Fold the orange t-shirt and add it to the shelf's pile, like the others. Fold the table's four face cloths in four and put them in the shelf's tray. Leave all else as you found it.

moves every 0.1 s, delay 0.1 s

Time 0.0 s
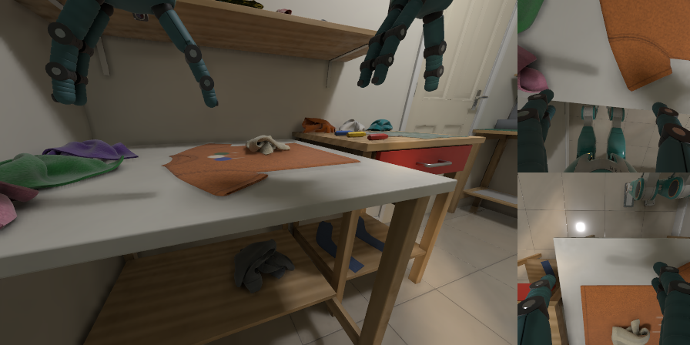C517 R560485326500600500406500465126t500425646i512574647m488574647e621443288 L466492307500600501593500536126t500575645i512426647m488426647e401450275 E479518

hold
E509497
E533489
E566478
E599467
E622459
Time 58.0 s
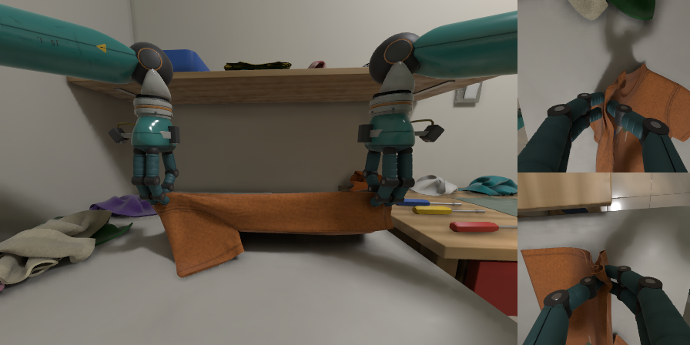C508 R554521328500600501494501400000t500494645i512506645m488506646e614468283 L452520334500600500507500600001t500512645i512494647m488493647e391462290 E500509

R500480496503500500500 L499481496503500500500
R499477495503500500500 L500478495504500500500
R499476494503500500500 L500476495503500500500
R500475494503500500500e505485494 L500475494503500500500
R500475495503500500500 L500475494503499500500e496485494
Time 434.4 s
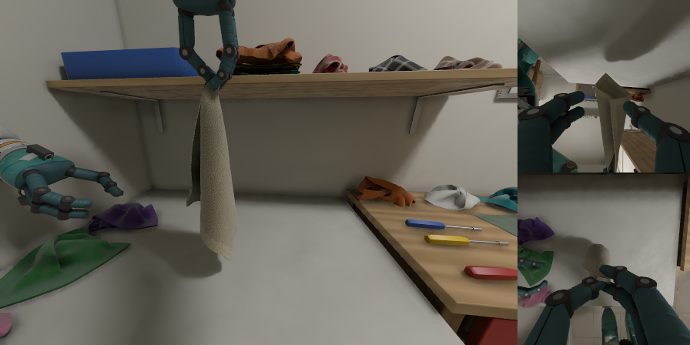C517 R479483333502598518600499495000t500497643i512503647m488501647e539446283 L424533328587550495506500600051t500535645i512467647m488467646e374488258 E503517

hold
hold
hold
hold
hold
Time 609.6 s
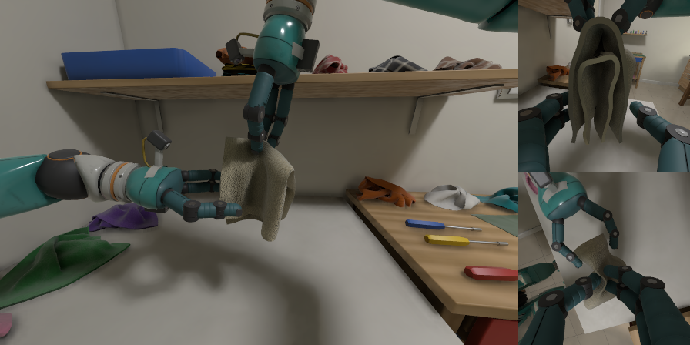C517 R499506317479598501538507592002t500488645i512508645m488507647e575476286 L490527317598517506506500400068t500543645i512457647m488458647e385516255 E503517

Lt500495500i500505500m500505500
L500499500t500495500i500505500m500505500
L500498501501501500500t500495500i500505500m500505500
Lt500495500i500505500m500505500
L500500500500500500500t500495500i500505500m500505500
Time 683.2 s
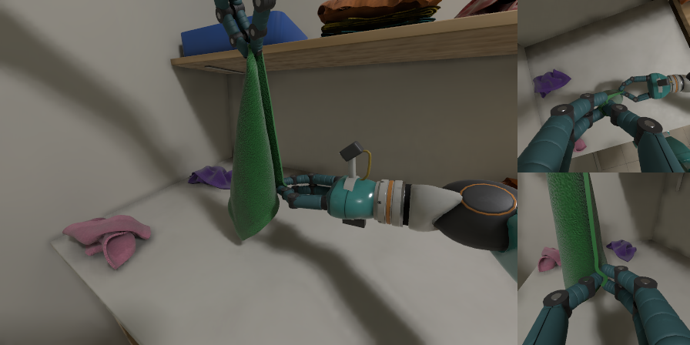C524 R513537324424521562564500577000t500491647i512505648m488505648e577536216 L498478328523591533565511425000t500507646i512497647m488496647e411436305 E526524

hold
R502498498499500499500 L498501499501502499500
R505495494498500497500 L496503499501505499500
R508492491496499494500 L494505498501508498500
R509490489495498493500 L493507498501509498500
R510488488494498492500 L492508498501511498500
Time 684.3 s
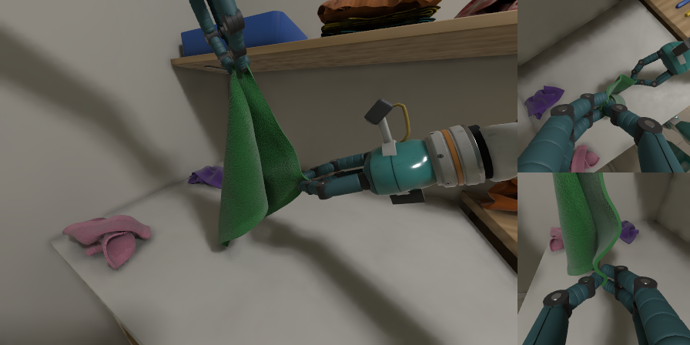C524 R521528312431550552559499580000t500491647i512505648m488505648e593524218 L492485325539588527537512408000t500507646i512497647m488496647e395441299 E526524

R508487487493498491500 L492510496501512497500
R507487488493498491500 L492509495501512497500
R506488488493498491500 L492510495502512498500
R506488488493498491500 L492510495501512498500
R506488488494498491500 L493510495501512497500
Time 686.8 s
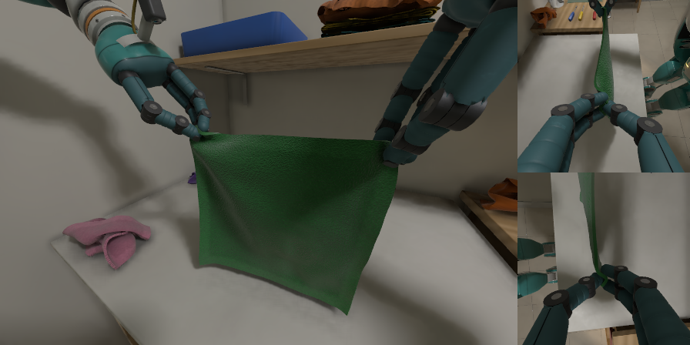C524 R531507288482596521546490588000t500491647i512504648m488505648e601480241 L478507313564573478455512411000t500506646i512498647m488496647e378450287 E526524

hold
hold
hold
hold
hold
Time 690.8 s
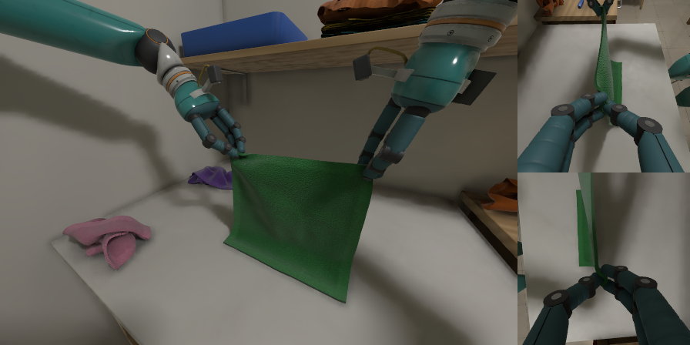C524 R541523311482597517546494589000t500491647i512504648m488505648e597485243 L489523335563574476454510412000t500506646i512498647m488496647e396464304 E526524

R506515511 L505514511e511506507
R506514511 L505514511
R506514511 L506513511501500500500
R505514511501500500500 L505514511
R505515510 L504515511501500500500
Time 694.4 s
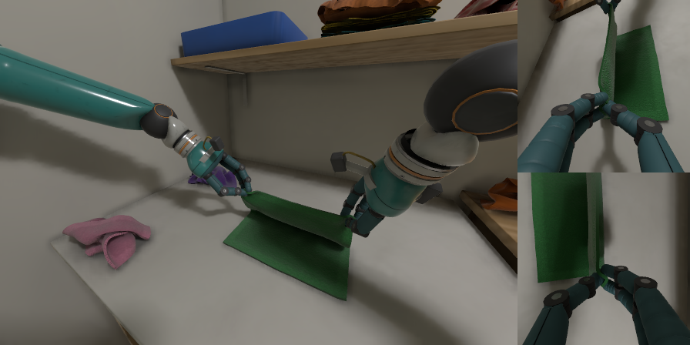C524 R541549313496588548542458580000t500491646i512504648m488505648e598502234 L491549342574567499459544420000t500506646i512498647m488496647e393479301 E526524

R495506489505500497500 L495506490505501498500
R495508489505500497500 L495507490504500498500
R495509490505500497500 L495508490504500498500
R495509490505500497500 L495509490505500498500
R495510490505500497500 L495510490504500498500
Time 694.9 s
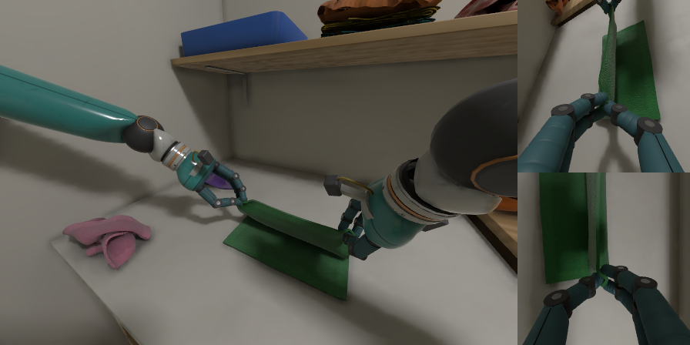C524 R538553308501583556540448576000t500492646i512504648m488505648e599507230 L488553337577564505461553425000t500506646i512498647m488496647e388481297 E526524

R495511490505500498500 L495510490504500498500
R496510491505499498500e500508493 L496509490504500498500
R496510492505500498500e500507494 L496509491504500498500
R496510493504500498500 L496509492503500499500
R496510493503500498500 L496509492502500499500
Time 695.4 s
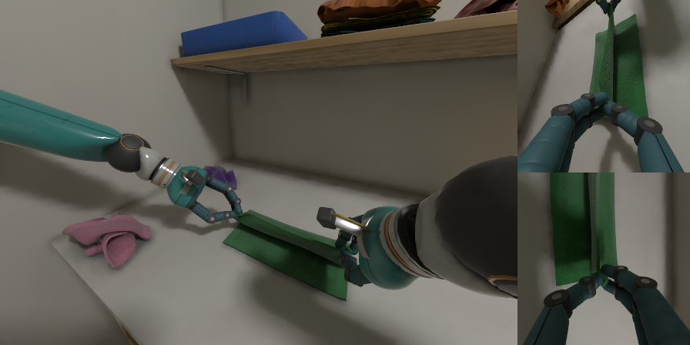C524 R536558303504577564538440571000t500492646i512504648m488505648e598512226 L486558332579561509463559428000t500506646i512498647m488496647e384485294 E526524

R497511492503500498500 L497510492502500499500
R497511493503500498500 L497511492502500499500
R497511494503500499500 L497510493502500499500
R498510495503500499500 L497508494502500499500
R498509495503499499500 L498507495502500499500
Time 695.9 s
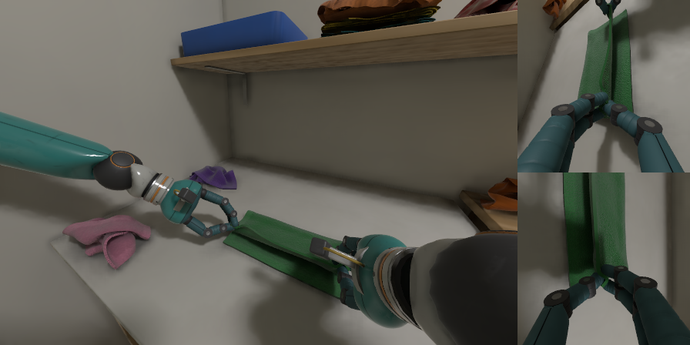C524 R535564300506573568536435567000t500492646i512504648m488505648e596517223 L484563328580559512464562431000t500506646i512498647m488496647e382489290 E526524

R498506497502499499500 L498506497
R500503499
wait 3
Rt500510495i500492496m500492496 Lt500491496i500506497m500507497
Rt500500498i500502498m500501498 Lt500501498i500496499m500498498
Rt500490499i500513499m500512499 Lt500512499i500485499m500487499
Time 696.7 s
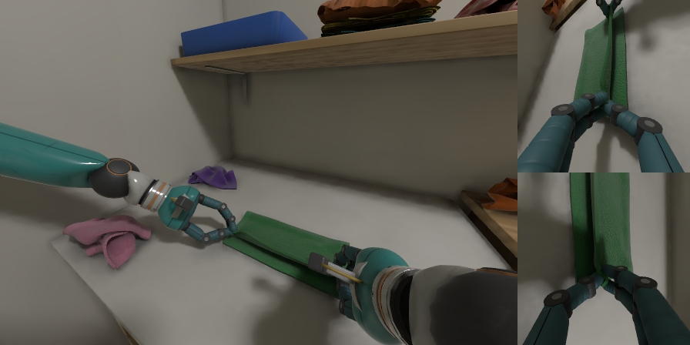C524 R534566299506572569535434566000t500492646i512505648m488505648e596518221 L484565327580559512464563431000t500506646i512498647m488495647e382491289 E526524

Rt500486500i500516499m500516499 Lt500516500i500482500m500484500
Rt500486500i500516499m500516499 Lt500516500i500482500m500484500
Rt500493500i500508500m500509500 Lt500508500i500490500m500491500
Rm500503500 Lt500502500i500497500m500497500
hold
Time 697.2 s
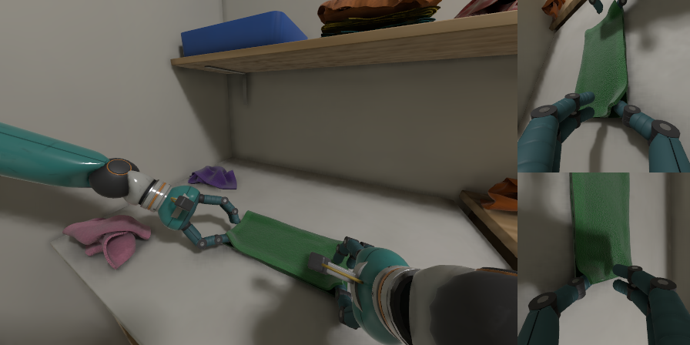C524 R534566299506572569535434566026t500478645i512521647m488521646e596518221 L484565328580559512464563431026t500522645i512479646m488479647e382491289 E526524

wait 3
R499499495 L498500497
R498499491 L495499494
R498498487 L491498492
R498497485 L489497492
R498496486e503498497 L491495493
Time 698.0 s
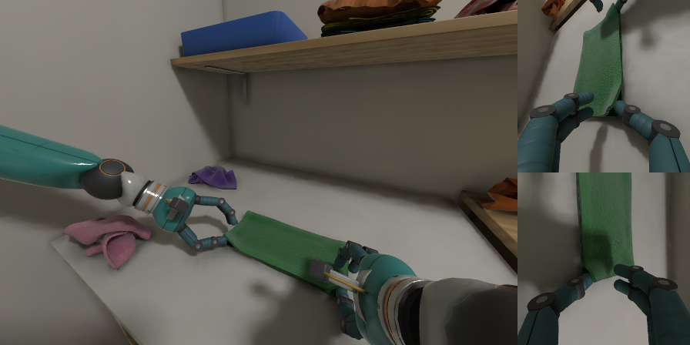C524 R534565295506572569535434566026t500478645i512521647m488521646e597519219 L481564325580559512464563431026t500522645i512479646m488479647e378489287 E526524

R499496490499499499500e503495500 L493494495499500500500
R500493496496495497500 L495494498497500501500e498487502
R500492500494491496500 L496493501495500503500e502484507
R501491502493490496500 L497491503494500503500e503484508
R500489502493490495500 L498489502493500503500e503484507
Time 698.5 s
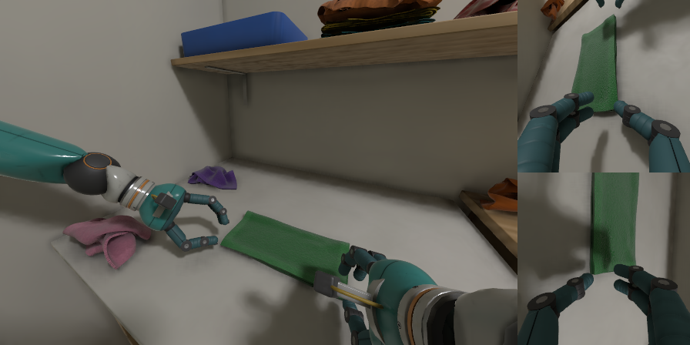C524 R533562291503576565526436573026t500478645i512521647m488521646e600513222 L477561324578561509463559428026t500522645i512479646m488479647e378483288 E526524

R500488502493490495500 L498488501493500503500
R501486503493490495500 L498486502494500503500
R500487504493490496500 L498486502494500503500
R500485505493490496500 L499484502493500503500
R501483506493490495500 L499482501493500503500
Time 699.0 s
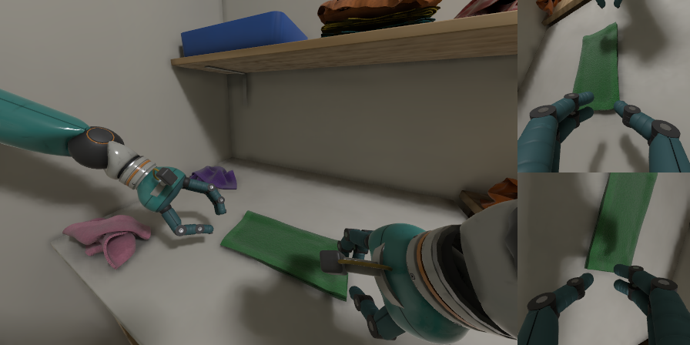C524 R533555292499583555505445583026t500478645i512521647m488521646e603502229 L476554324575566501460547421026t500522645i512479646m488479647e379474290 E526524

R501483507493490495500 L499482501494500503500
R500483507493490496500 L499482501494500503500
R500484508494491496500 L500483501495500503500
R501486507495493496500 L501486501496500502500
R501490506496495498500 L500490501497500501500
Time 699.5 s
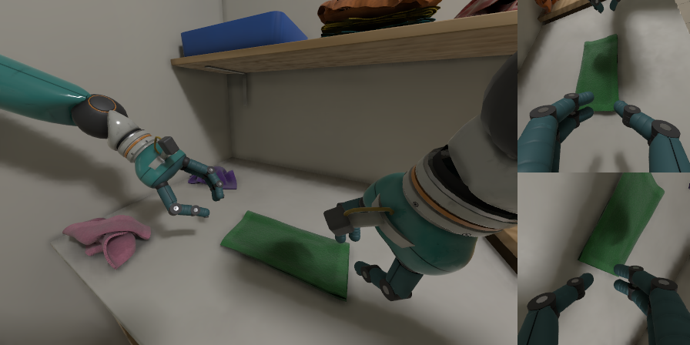C524 R534546296497590544484456588026t500478645i512521647m488521646e602491236 L476544324571570494458536417026t500522645i512479646m488479647e379468291 E526524

R500494504 L500494501
R500498501
hold
L500500500
R500501500500499499500t500496500i500504500m500505500
R498501502499498499500t500493500i500507500m500507500
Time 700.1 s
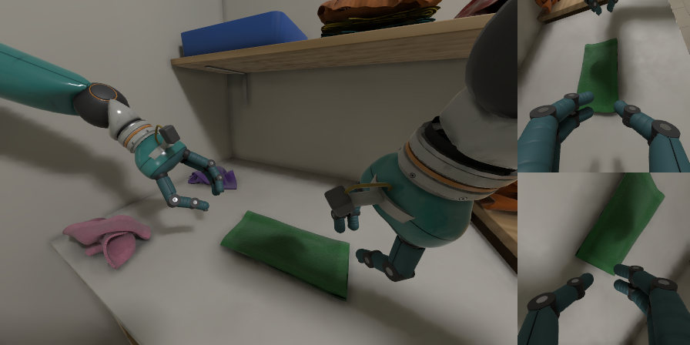C524 R534544297497591542480458589026t500478645i512521647m488521646e602489237 L476542325571571493457534416026t500522645i512479646m488479647e379468291 E526524

R496500505498496499500e496493506
R494499509497493498500
R492500511496491498500
R491502511495490498500
R491501512494489498500
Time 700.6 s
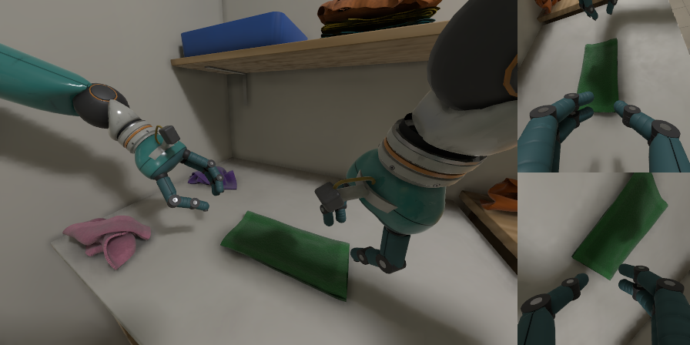C524 R531545301495593536469464588040t500471645i512528647m488528647e598486242 L476542325571571493457534416026t500522645i512479646m488479647e379468291 E526524

R490502512494488497500
R490503512495488497500
R491504511495488497500
R491503511494489497500
R491504511494489498500
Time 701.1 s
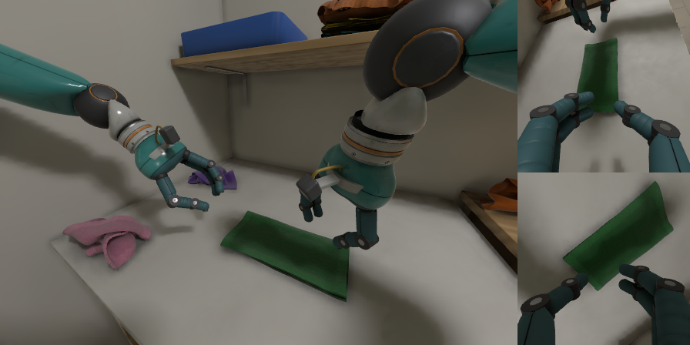C524 R525547307494597525447476582040t500471645i512528647m488528647e589484249 L476542325570571493457534416026t500522645i512479646m488479647e379468291 E526524

R491505511495489498500
R492506510495489497500
R492505510495488497500
R491506509495488497500
R491508509495489497500
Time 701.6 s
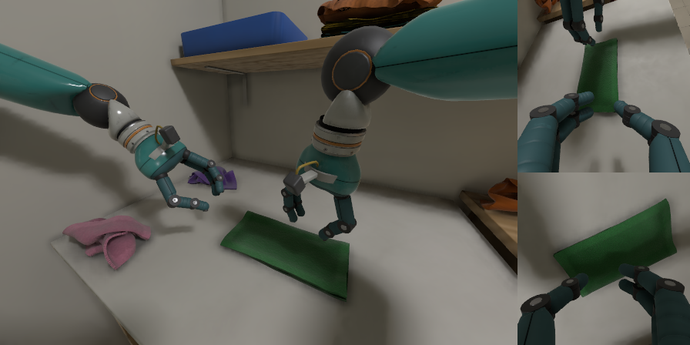C524 R520550312494599513430487570040t500471645i512528647m488528647e579483255 L476542325570571493457534416026t500522645i512479646m488479647e379468291 E526524

R492508509495489497500
R492509509495489497500
R492514508496490498500
R492520508497491498500
R493523507498492498500
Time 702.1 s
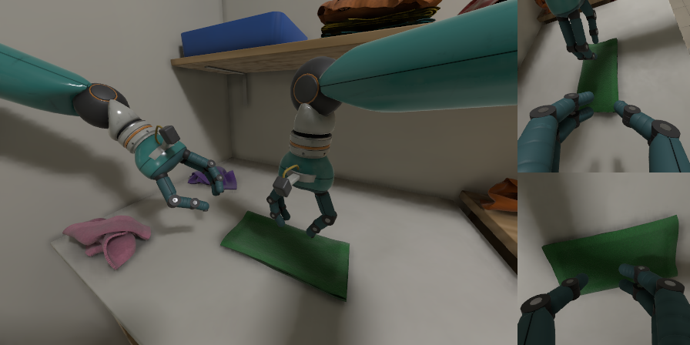C524 R516556316497600503416496555040t500471645i512528647m488528647e565486259 L476542325570571493457534416026t500522645i512479646m488479647e379468291 E526524

R493523506499492498500
R495519505499493498500
R497513503499496499500
R498507501500498499500
hold
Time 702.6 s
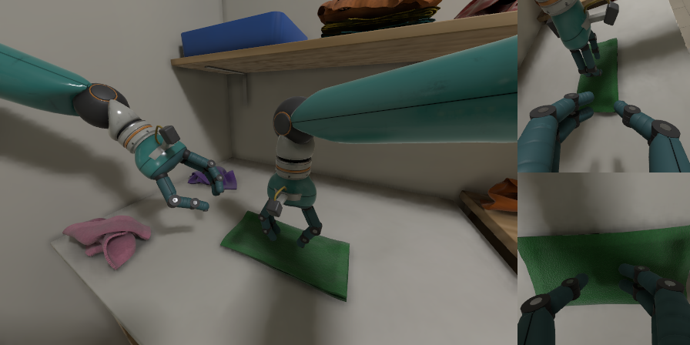C524 R513566319500600500411500545040t500471645i512528647m488528647e557490260 L476542325571571493457534416026t500522645i512479646m488479647e379468291 E526524

R500500500500500500500
hold
hold
R500501501
R500503501
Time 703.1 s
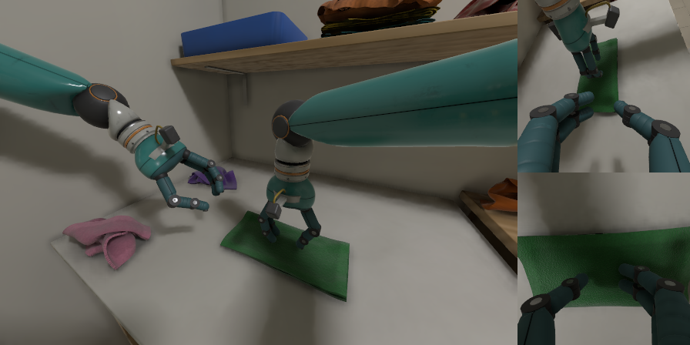C524 R513566319500600500410500544040t500471645i512528647m488528647e556490260 L476542325571571493457534416026t500522645i512479646m488479647e379468291 E526524

R499504500
R500505500
R500505501500500501500
R500505500
R500504500
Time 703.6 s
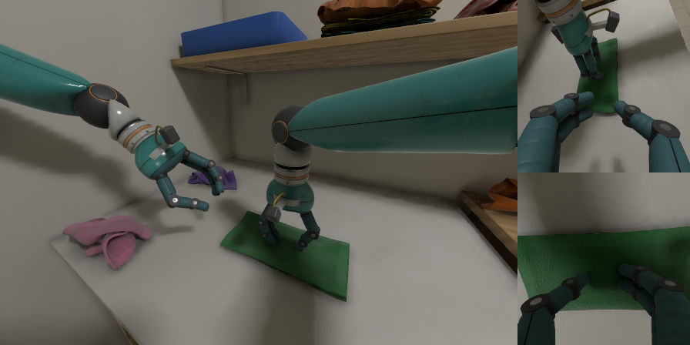C524 R512569319499600500410499545040t500471645i512528647m488528647e555492260 L476542325571571493457534416026t500522645i512479646m488479647e379468291 E526524

R500503500
hold
hold
hold
R500502500
hold
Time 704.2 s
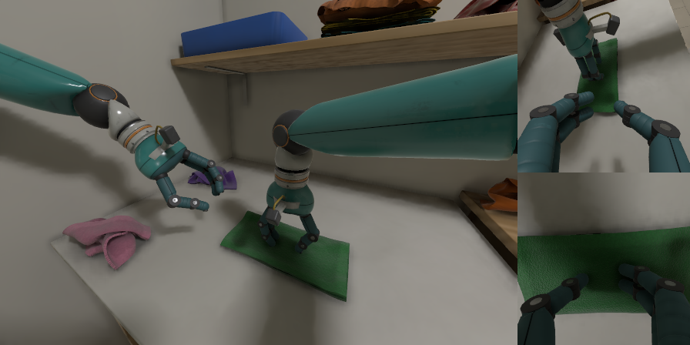C524 R512570319499600500410499544040t500471645i512528646m488528646e555492260 L476542325571571493457534416026t500522645i512479646m488479647e379468291 E526524

hold
R500502500
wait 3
Rt500505500i500495500m500496500
R501502500
Rm500496500
Rt500505500i500496500m500496500
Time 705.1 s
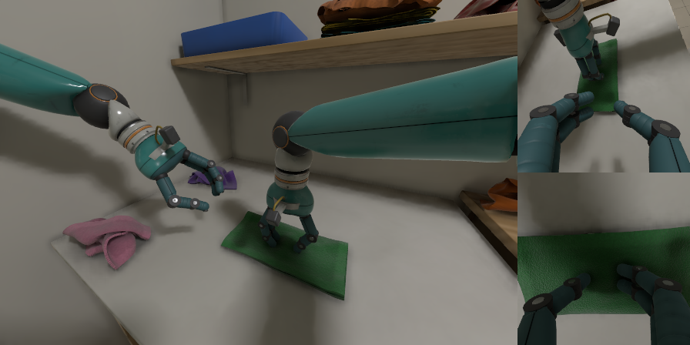C524 R512570319499600501410499544033t500475645i512524646m488525646e555492260 L476542325571571493457534416026t500522645i512479646m488479647e379468291 E526524

Rt500505500i500496500m500496500
Rt500505500i500496500m500496500
R500503500t500505500i500496500m500496500
Rt500505500i500496500m500496500
R501502500t500505500i500496500m500496500
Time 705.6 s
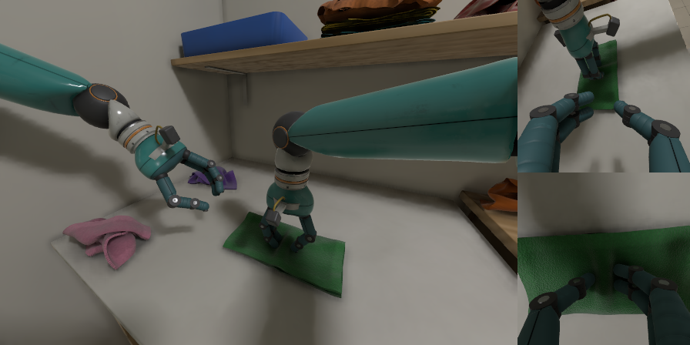C524 R512570319499600501410499544022t500481645i512520646m488520646e555492260 L476542325571571493457534416026t500522645i512479646m488479647e379468291 E526524

Rt500505500i500496500m500496500
Rt500505500i500496500m500496500
Rt500505500i500496501m500496501
Rt500505500i500496501m500496501
Rt500505500i500496500m500496500
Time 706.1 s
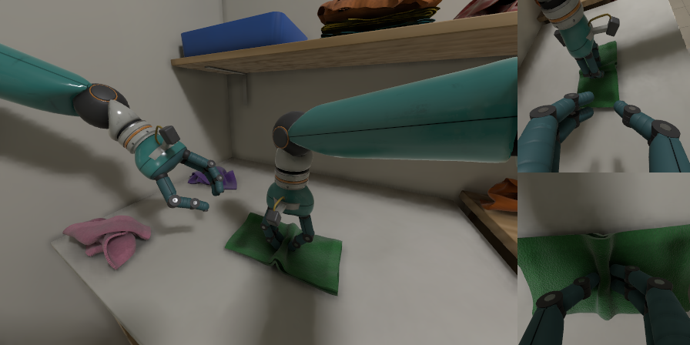C524 R512570320499600501410499544012t500486646i512516647m488516647e555492260 L476542325571571493457534416026t500522645i512479646m488479647e379468291 E526524

Rt500506500i500494500m500494500
Rt500502499i500493499m500494499
Rm500493499
Rt500505498i500496499m500496499
R501502499t500509497i500495498m500495498
Rt500512496i500493497m500493497
R501503500
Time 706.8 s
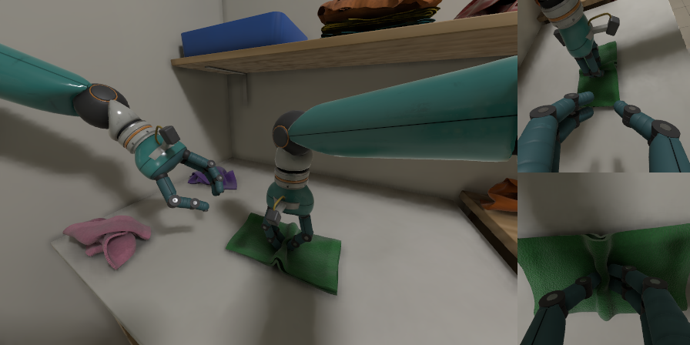C524 R512570319499600501410499544008t500489646i512514647m488514647e555492260 L476542325571571493457534416026t500522645i512479646m488479647e379468291 E526524

hold
hold
hold
hold
hold
hold
hold
hold
R501503500
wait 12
R500499500 L499499501499500500500t500509500i500491500m500491500
R500495500 Lt500517500i500483500m500483500
R500490500499500500500 L499498501498501499500t500524500i500475500m500476500
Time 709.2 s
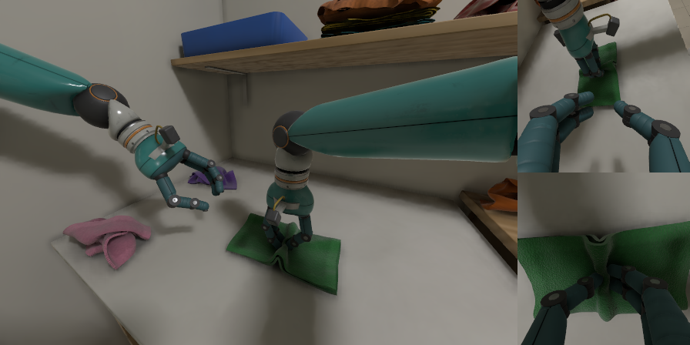C524 R512569320499600501410499544006t500490645i512512647m488514647e555492260 L476542325571570492457533416033t500526645i512476646m488475647e379468291 E526524

R500486500 L499497501498501498500t500520500i500479500m500480500
R500483501 L498496501498500498500i500487500
R500482501500501499500 L498496501498500499500
R500482501 L498496501498500499500
R500483501 L499496501497500498500
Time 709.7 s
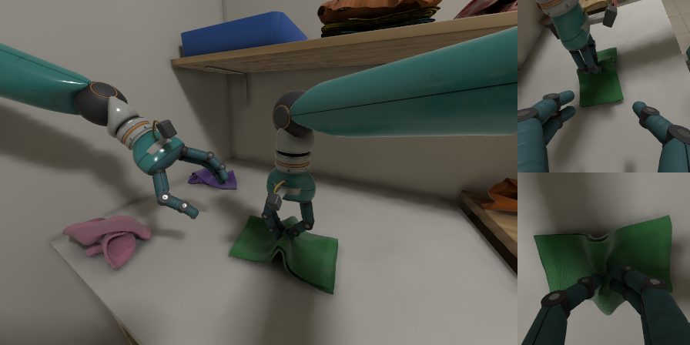C524 R512561320500600500411500545005t500491645i512512647m488514647e557487261 L475540325572568489458531415078t500549646i512453647m488453647e379468290 E526524

R500482500 L499495500497500498500
R500482500500501501500 L500495500496500498500
R500481501500503501500 L500495501495500497500
R500481501500504501500 L500495501495500496500
R501481501501504501500 L499494500495499496500e500499500
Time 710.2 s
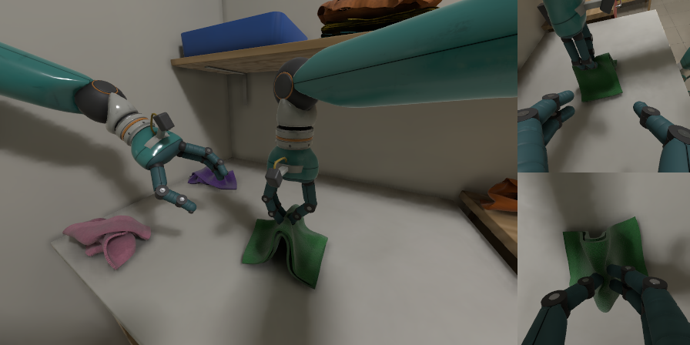C524 R513551320500600500412499548005t500491645i512512647m488514647e560482262 L475537325575564484459527413079t500549645i512453647m488453647e379469290 E526524

R501481500501503501500 L499494500495499497500
R501482500501503501500 L500493500495499497500
R501482501501504501500 L501493500495499496500
R501484501501504501500e506489500 L500494501495500496500
R501485500501505501500 L499495501495500497500
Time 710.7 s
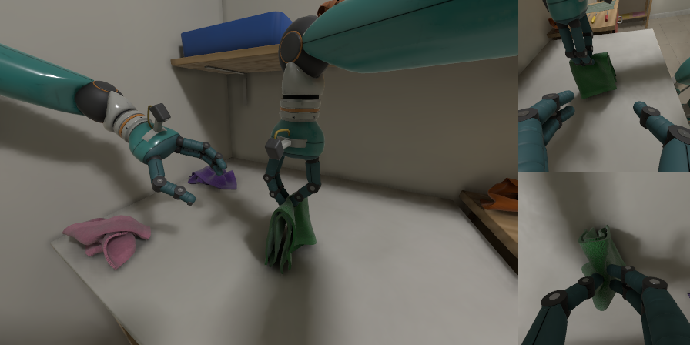C524 R513540321498600502416497553005t500491645i512512647m488515648e563477262 L475533325580557480462521410079t500549645i512453647m488453647e379469290 E526524

R501487499500508501500 L500496500496499497500e499506499
R501487499499511502500 L501496499497499498500e498507498
R501487500499512502500 L500497499497499498500e498506498
R502488500499512502500 L501496500498499498500
R502488499499512502500 L501496500498499498500
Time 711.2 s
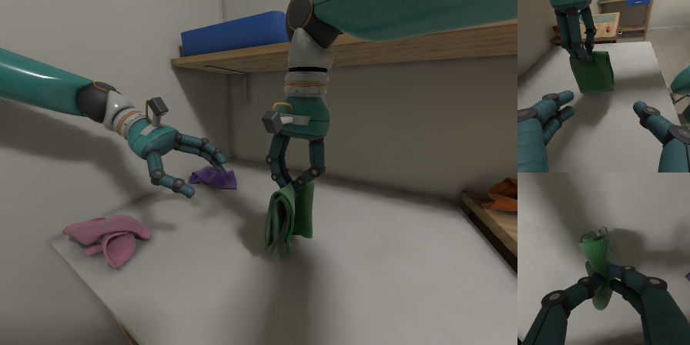C524 R514533320496600503427495568005t500491645i512512647m488515648e566474262 L474531325583552477464517408079t500549645i512453647m488453647e378471289 E526524

R502488498499513502500 L501496500498499498500e498506497
R502488498499513502500 L501496499498500498500e498508497
R502488499499513502500 L501496499498500498500e499506498
R503489498499512502500 L502497500498499498500e499505499
R503488498499512501500 L502496500498499498500e499503499
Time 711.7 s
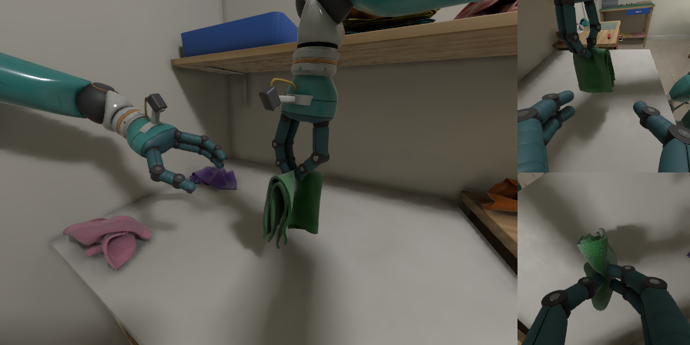C524 R515526320493600502445494584004t500492645i512512647m488515648e568471261 L475528325585548476466515407079t500549645i512453647m488453647e377475288 E526524

R503490498498513501500 L502497499498499498500e499504499
R503487499499513502500 L502495500498499498500e499505498
R504489497499512502500 L502497499498499499500e499507498
R504489497499512502500 L503496499498499498500e499506498
R504490497499512502500 L503497499498499498500e499507498
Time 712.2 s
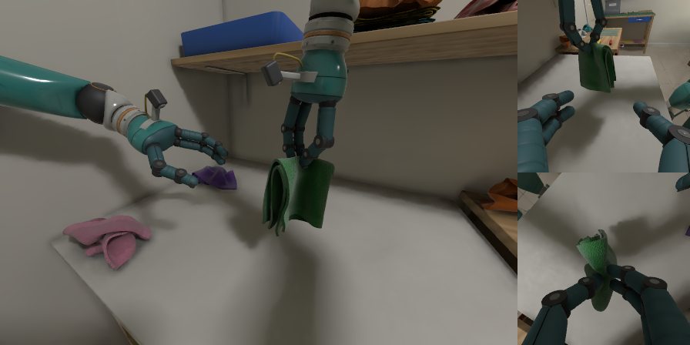C524 R517520318490600502467495594004t500492645i512512647m488515648e572469260 L476526325587544476468512406079t500549645i512453647m488453647e377477287 E526524

R504490497499513502500 L503496500498499498500e500507499
R504490497499513502500 L503497499498499498500e500507499
R505490497499512502500 L504497499498499498500e500506499
R505490496498512502500 L504497498498499498500e500507499
R505491496498512502500 L504497499498500498500e500507499
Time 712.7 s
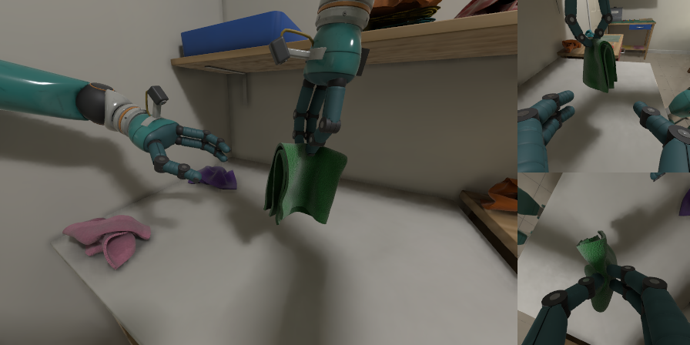C524 R520514317487599502490496599004t500492645i512512647m488515648e576467259 L478524324589540476470510405079t500549645i512453647m488453647e376481286 E526524

R506491496499513501500 L504497499498500498500e501508499
R505491496499513501500 L504497499498499498500e500507498
R505492495499512502500 L504498498498499498500e500508498
R506494495499512502500 L505499498498499498500e500508498
R506492496499513502500 L505497499498499498500e501508498
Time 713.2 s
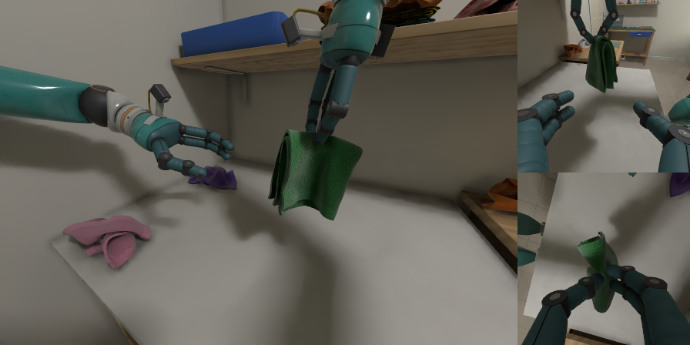C524 R522510314485599503514499599004t500492645i512512647m488515648e580466257 L481523323590535476472507404079t500549645i512453647m488453647e377485286 E526524

R506492496499513502500 L504497498e501509498
R506494495499512502500 L505498498498499498500e501509499
R507495494498512502500 L505499498498499498500e501509499
R507494494499513502500 L505498499498499498500e502510499
R506493494499513501500 L505498499498499498500e502510498
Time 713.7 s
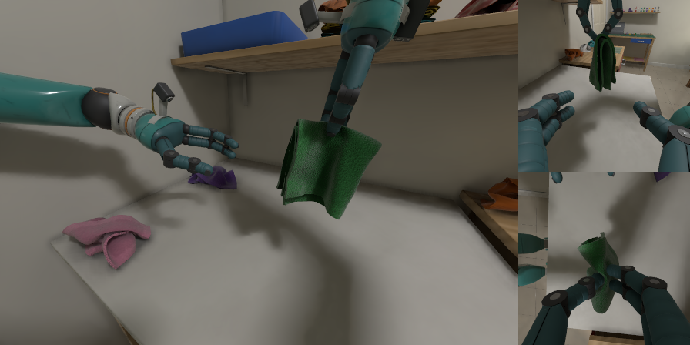C524 R526506312483598505537502593004t500492645i512512647m488514647e586465254 L483521323592531476473505404079t500549645i512453647m488453647e377490285 E526524

R506495494499512501500 L506498498498499498500e503510499
R507496494499512502500 L506499498498499498500e503510499
R508497494498513502500 L506500499498499498500e503510499
R507497494498512502500 L506499498498499498500e503510499
R507497494499511502500 L505499498498500499500e503510498
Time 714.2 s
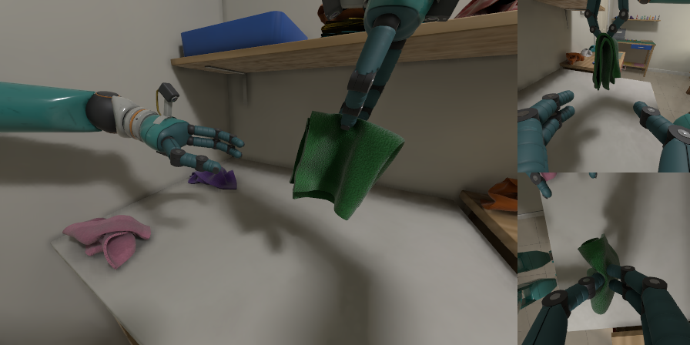C524 R530503308481598507558506581004t500492645i512512647m488514647e591464250 L487520322593527477475502403079t500549645i512453647m488453647e378495284 E526524

R506498494499511501500 L505499498498500499500e504510498
R505498495500509501500 L505499499499499499500e503509498
R504500497500506501500 L503501499499499499500e502509498
hold
R501499500500501500500
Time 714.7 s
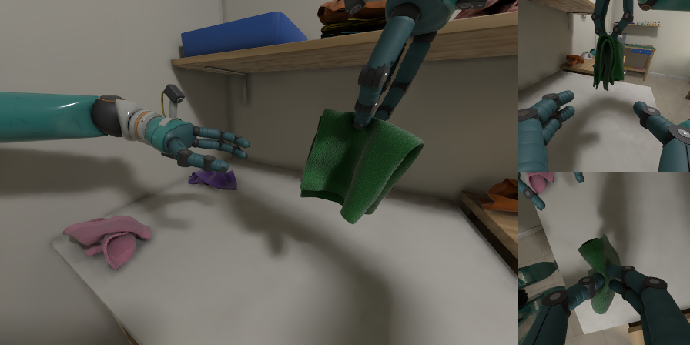C524 R533503306480598509570508571003t500492645i512512647m488514647e594465248 L489520321594525477476499403079t500549645i512453647m488453647e380500283 E526524

L500499500
R500500499
hold
R500500500
hold
